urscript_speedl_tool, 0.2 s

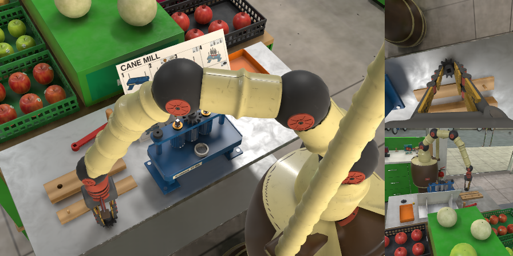R -232 1200 551, 0 100 0, -92 0 -39, 31. Base. Camera 1233, 3 80 60, 100 -3 0

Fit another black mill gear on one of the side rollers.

speedl(in_tool([-0.004, -0.001, 0.000, 0.00, 0.00, 0.00]), a=5)
rq_move(255)
set_base([0.000, 0.000, 0.00])
